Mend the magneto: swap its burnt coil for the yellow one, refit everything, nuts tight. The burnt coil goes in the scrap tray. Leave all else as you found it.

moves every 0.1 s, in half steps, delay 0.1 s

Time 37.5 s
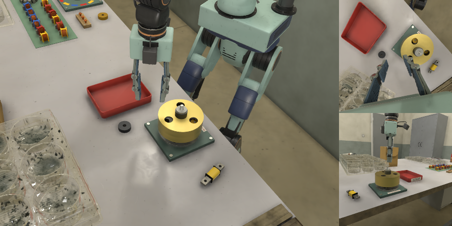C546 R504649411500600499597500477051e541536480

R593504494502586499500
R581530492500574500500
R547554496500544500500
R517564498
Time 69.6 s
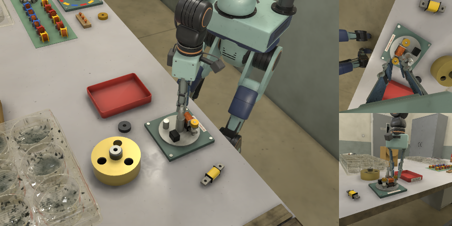C546 R522667420499600500485500401022e554535475

R502500501501384498500
R502500501501384498500
R502498501501384498500
R501498502500384500500
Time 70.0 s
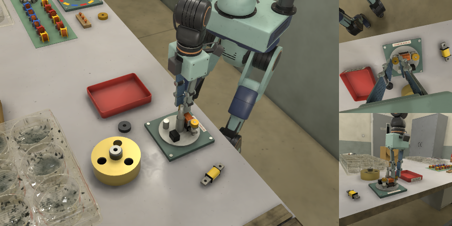C546 R522667420500600500566500425022e547535478

R501498502500384500500e464502517
R501498502502382499500
R501500502502382499500
R501500502500384500500
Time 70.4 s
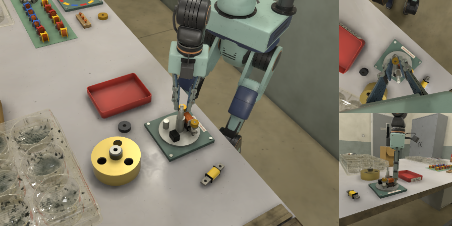C546 R522667420500600500599500514022e538536481

R501500502501386498500
R501500502502384499500
R499500502500384500500
R499500502501384498500
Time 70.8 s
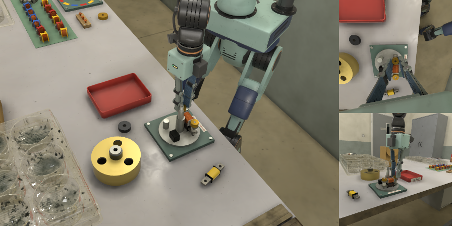C546 R523667420500600500561500579022e534537484

R500500500502386499500
R500500500502384501500
R500500500500382500500
R500500500501386498500
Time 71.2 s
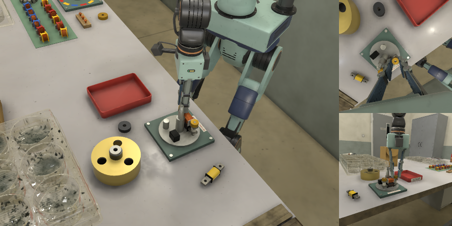C546 R523667420499600500478500598022e526539486

R500500500502386499500
R502498501502384499500
R500496500501392498500
R500496500498432499500
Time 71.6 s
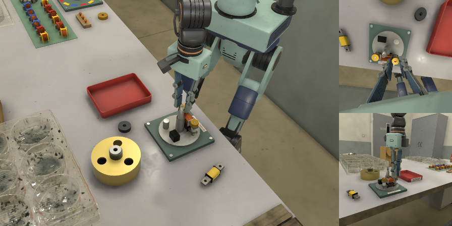C546 R523667420500600501412500547022e518543489

R500500500500476500500
R500500500500496500500
hold
hold
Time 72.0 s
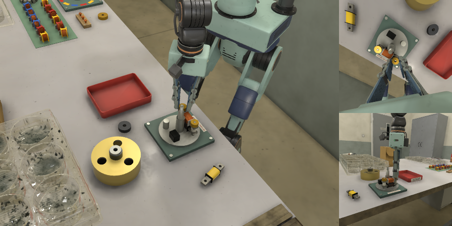C546 R523666420500600500402500518022e515544491

R502480501500522500500
R501462502500546500500
R496458514500574500500
R488468528500598500500
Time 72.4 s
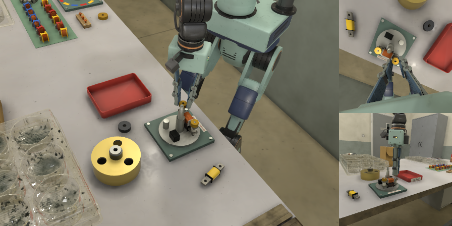C546 R523662420500600500406500534022e518541492

R482486545500608500500
R478504558500610500500
R477514562502610501500
R477518564502612501500
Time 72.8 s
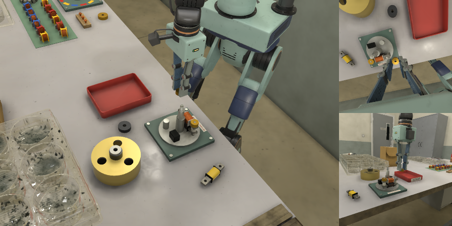C546 R518659431500600500468500595022e530532499

R478522560502610501500
R475526562500614500500
R476526558500612500500
R479528555502610501500
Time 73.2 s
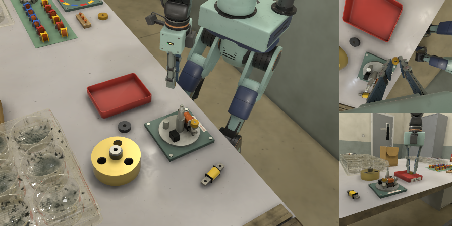C546 R514664443500600500540500591022e534530500

R485538541502610501500
R490550528501610502500
R494554513501602502500
R499552504500590500500
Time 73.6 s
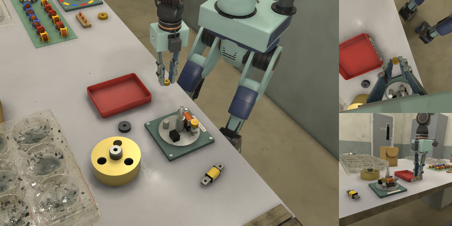C546 R510674453500600500597500522022e534532495

R500544500500564500500
R500530500499532502500
R500518500499514502500
R500508500500504500514
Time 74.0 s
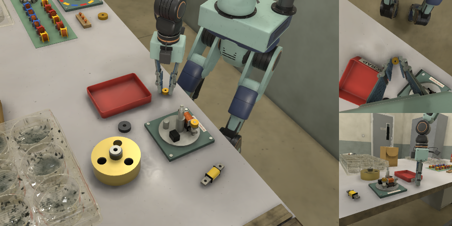C546 R510682453500600500598500482022e532535489

hold
hold
hold
hold
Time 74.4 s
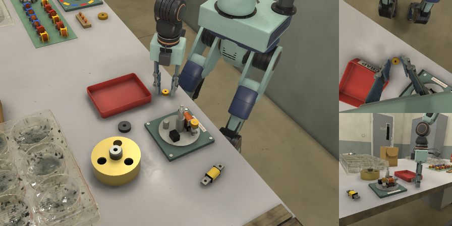C546 R510683453500600500598500481036e532535488

hold
R500478500500518500500
R502452499500542500493
R504434493500572500500
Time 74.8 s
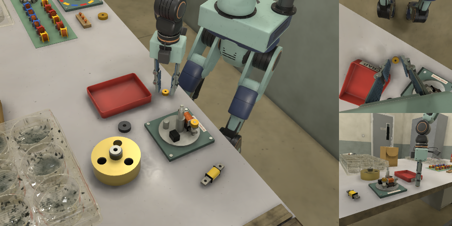C546 R510679453500600500596500471036e533534489

R507432483500596500500
R516438463500606500500
R525446447500608500500
R528452435500610500500
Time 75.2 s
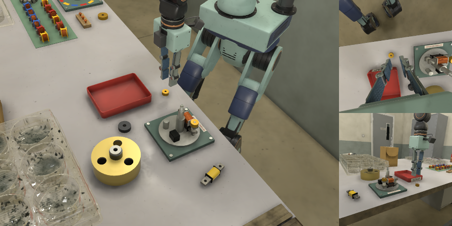C546 R513664445500600500545500410029e547528493

R530456434500610500500
R531456432500610500500
R531454432500612500500
R529460431500610500500
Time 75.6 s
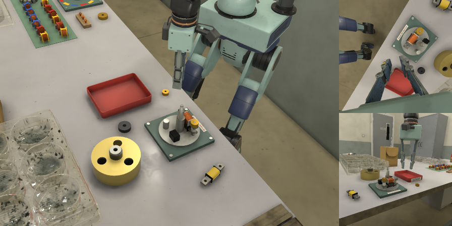C546 R519655432500600500474500403029e553528490

R529466429500610500500
R533476424500610500500
R535484424500612500500
R530500434500608500500
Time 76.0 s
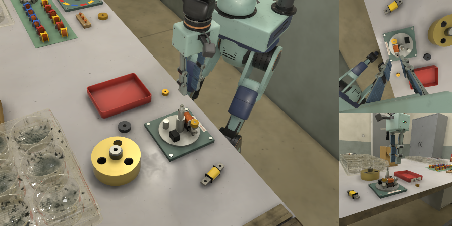C546 R527648415500600501407500463029e561531480

R523512444498600501500
R513524466498580501500
R506528485498560499500
R501518496500532500500
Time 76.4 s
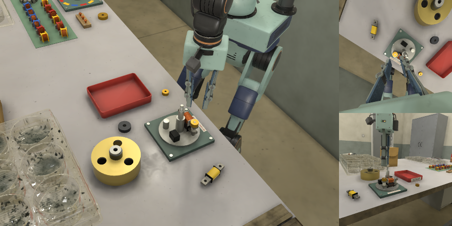C546 R530652406500600500403500524029e565536472

R500506500
hold
hold
R500522500498492499500
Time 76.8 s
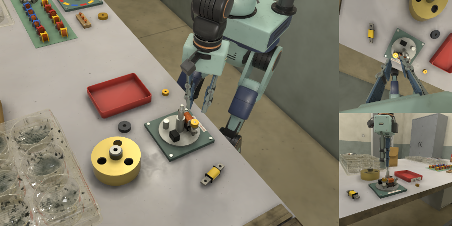C546 R530653406500600500404500528029e566536472

R502544501498488499500
R501554502500492500500
R500552500
R500542500e488514482
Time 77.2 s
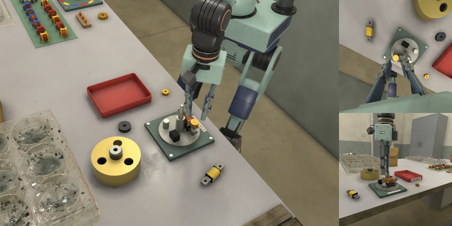C546 R531662407500600500403500523029e565538469

R500528500
R499512502
R500504500
hold
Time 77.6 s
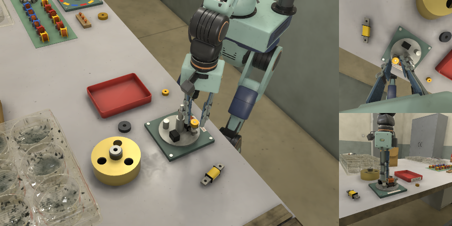C546 R530667407500600500403500523029e563541466

R500500500500498500484
hold
R500500500500500500500
hold
hold
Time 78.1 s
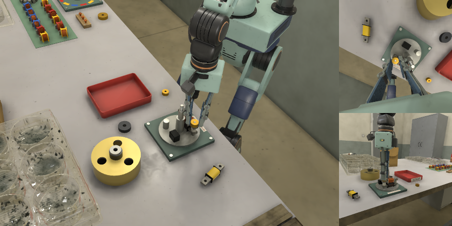C546 R530667407500600500402500522022e563541466

hold
hold
hold
R500500500500452500500
R500500500500404500500
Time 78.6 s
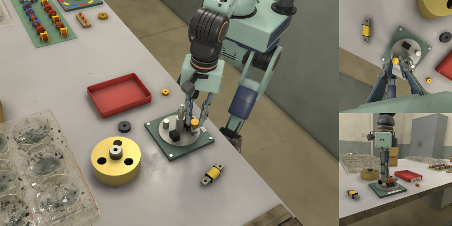C546 R530667407500600500402500518021e563541466

R501500498500384500500
R501500498500384500500
R502500499501384498500
R502500499501384498500
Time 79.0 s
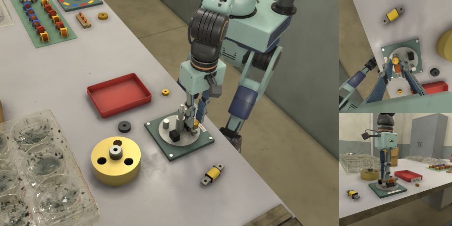C546 R530667406500600500422500437021e557540468

R502500501501386498500
R502500501501384498500
R502500501501386498500
R502500501501384498500
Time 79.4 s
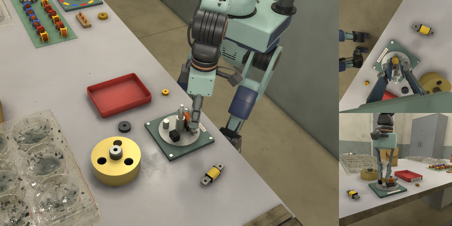C546 R530667406499600500499500400021e550540470

R502500501501384498500e460504512
R502500501501384498500
R501500502502384499500
R501500502502382499500
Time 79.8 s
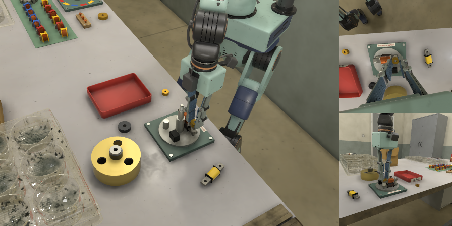C546 R530667406500600499576500435021e543540472

R501500502502386499500
R501500502500386500500
R501500502500384500500
R499500502501384498500e458514511
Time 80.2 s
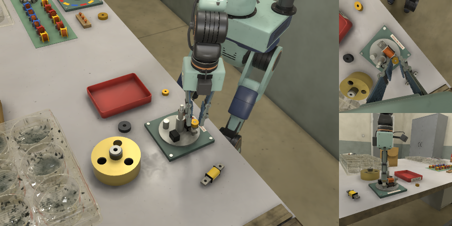C546 R531667406500600499599500516021e536542474

R499500502502384499500
R499500502502386501500
R499500502500384500500
R498500501501382498500
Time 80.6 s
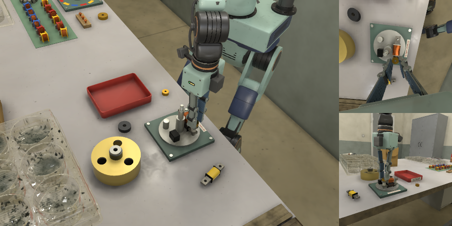C546 R531667406500600500541500591021e526545477

R498500501502384499500e454524510
R498500499502386501500
R498500499500384500500
R498500499501384498500
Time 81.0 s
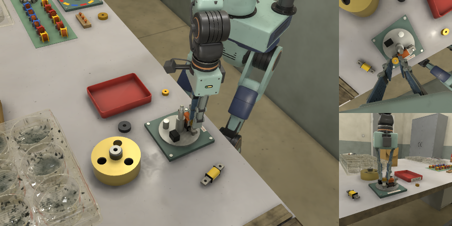C546 R531667406500600500457500590021e517550480

R498500499501382498500
R499500498500384500500
R499500498500386500500e463534509
R499500498500394500500
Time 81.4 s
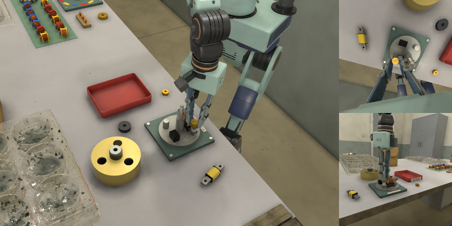C546 R531667406500600500406500535021e511554481

R499500498500434500500
R501500496500476500500
hold
hold
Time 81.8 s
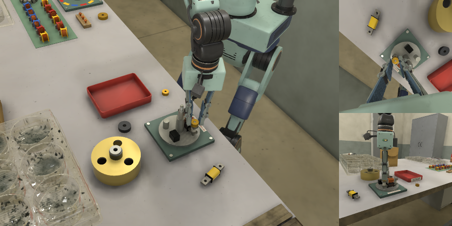C546 R531667406500600501400500494021e507559482

R501500498498500499510
R501500498498500499507
hold
hold
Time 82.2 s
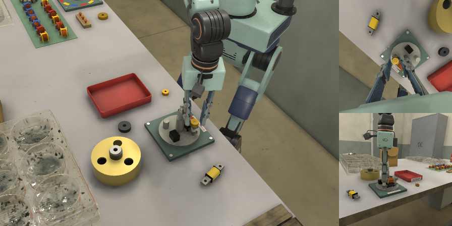C546 R531667406500600500400500494029e506559482

R500502500501510498500
R500500500500550500500
R500498500500592500500
R502498501500610500500
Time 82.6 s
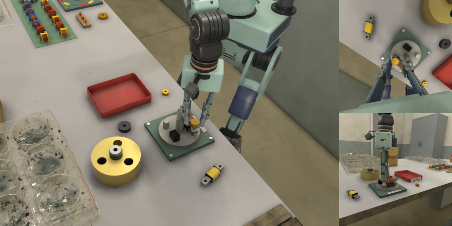C546 R531667406500600500404500529029e509556481

R500500500500618500500
R500500500500616500500
R500498500499616502500e533476492
R500498500499616502500
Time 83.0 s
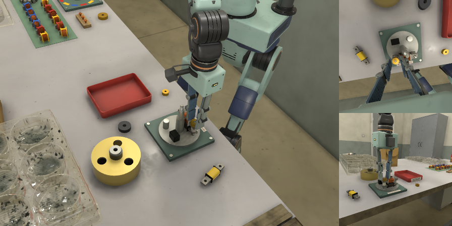C546 R531667406500600500452500588029e516551480

R500500500500614500500
R500500500500616500500
R500500500500618500500
R500500500500618500500
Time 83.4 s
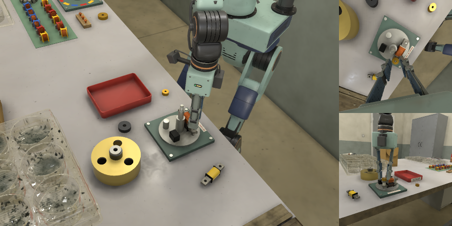C546 R531667406500600500536500593029e523546478

R500500500500614500500
R500500500499614502500
R502500501499616502500
R502500501500616500500
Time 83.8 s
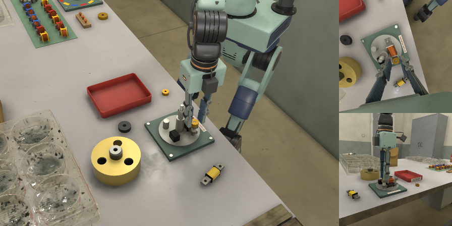C546 R531667406500600500598500522029e534542475

R499500502500616500500
R500498500500616500500
R500500500500616500500
R500500500500616500500
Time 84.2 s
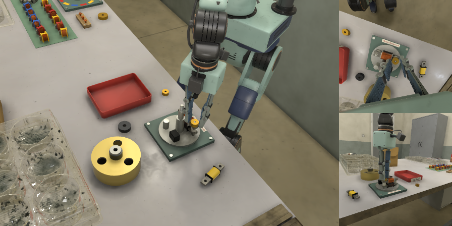C546 R531667406500600500585500448029e540540473

R500500500500614500500e527496493
R500500500500618500500
R500500500500618500500
R500500500500616500500
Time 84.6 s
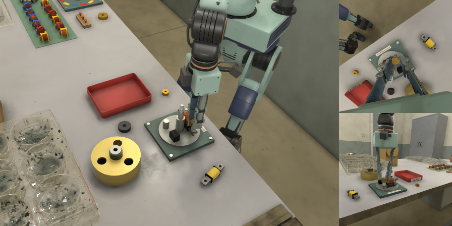C546 R531667406501600500503500400029e548539471

R500500500502614501500
R500500500502614501500
R500502500500616500500
R499502502499616502500
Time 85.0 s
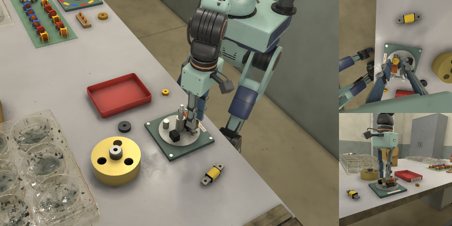C546 R531667406501600500434500425029e554540469

R499502502500618500500
R502500501500614500500
R500500500502608501484e527506491
R500500500502566501500
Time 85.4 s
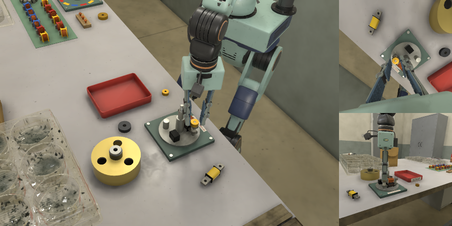C546 R531667407500600500401500512027e562541466

R500500500500524500500
hold
hold
hold
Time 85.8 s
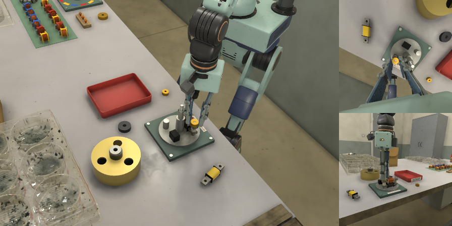C546 R530667407500600500403500523022e563541466

hold
hold
R500500500500450500500
R500500500500402500500
R500500500500384500500
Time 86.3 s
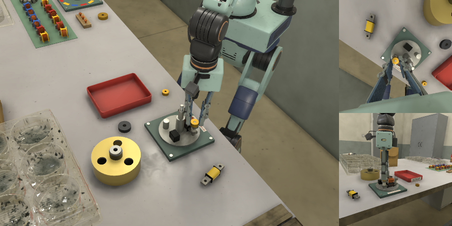C546 R530667406500600500401500487022e560540467

R500500500500384500500
R502500501500384500500
R502500501500384500500
R502500501499384498500
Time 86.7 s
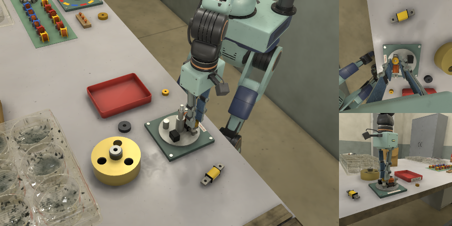C546 R530667406500600500438500422022e555540468

R502500501499384498500
R502500501501384498500e461500513
R502500501500384500500
R502500501501384498500
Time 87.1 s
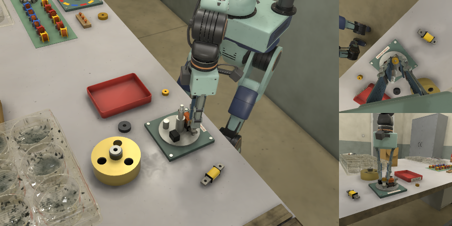C546 R530667406500600500520500402022e548540471

R501500502501384498500
R501500502501384498500
R501500502500386500500
R501500502500386500500
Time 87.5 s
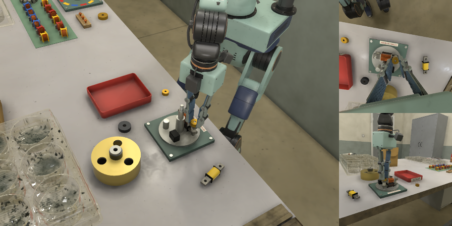C546 R531667406500600500588500452022e541540473

R501500502502384499500e458510511
R499500502502384499500
R499500502502386501500
R499500502500386500500
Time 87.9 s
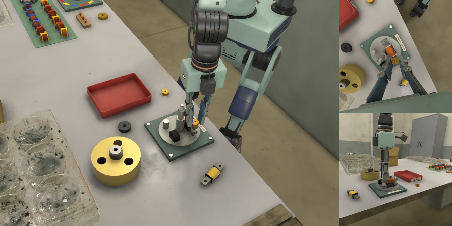C546 R531667406500600500593500538022e533542475

R499500502501384498500
R499500502501384498500
R499500502502386501500
R499500502502384501500e456524509
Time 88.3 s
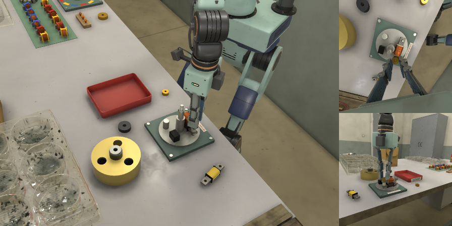C546 R531667406500600500521501598022e524546478

R500500500502384499500
R498500499502382499500
R498500499501384498500
R498500499501386498500
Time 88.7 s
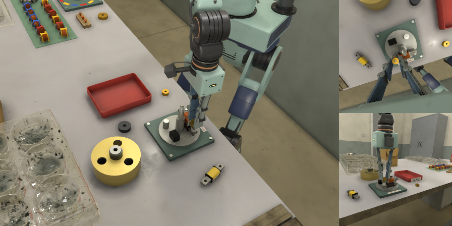C546 R531667406500600500438500579022e515552480

R500500500500384500500
R500500500500384500500
R501500498500390500500e465534507
R501500498501432498500
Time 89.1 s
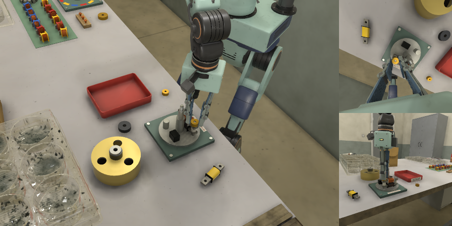C546 R531667406500600500401500514022e509556481

R501500498501478498500
hold
hold
R501500498498500499510
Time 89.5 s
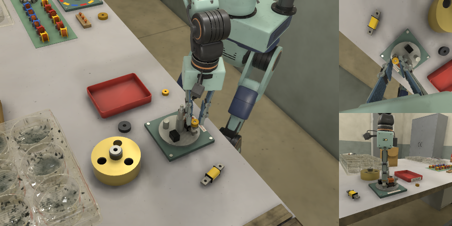C546 R531667406500600500400500494022e506559482

R501500498498500499507
hold
hold
R499502502500510500500
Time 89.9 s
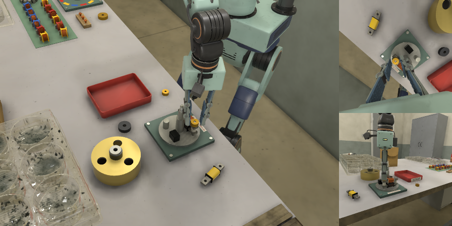C546 R531666406500600500400500494029e506559482

R499500502500550500500
R502498501500592500500
R502498501500612500500
R500498500500616500500
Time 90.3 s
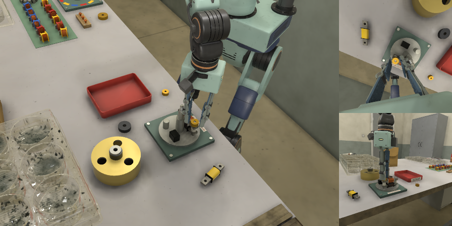C546 R531667406500600500413500550029e511554481

R500498500500614500500
R500500500500618500500
R500500500500616500500
R500500500499616502500e534480490
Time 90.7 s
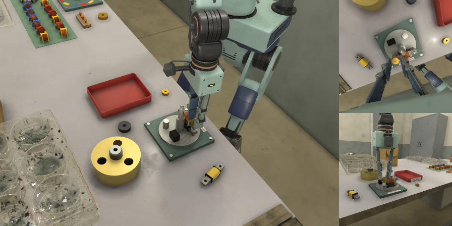C546 R531667406501600500472500596029e518549480

R500500500499614502500
R500500500500616500500
R500498500500616500500
R500500500500616500500
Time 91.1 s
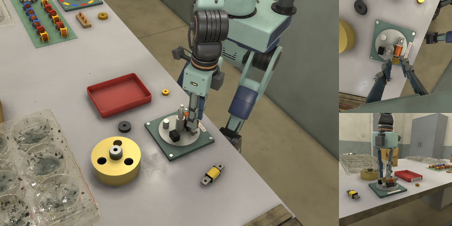C546 R531667406500600500555500583029e525545478

R500500500500616500500
R500500500500614500500
R500500500500616500500
R500500500500616500500
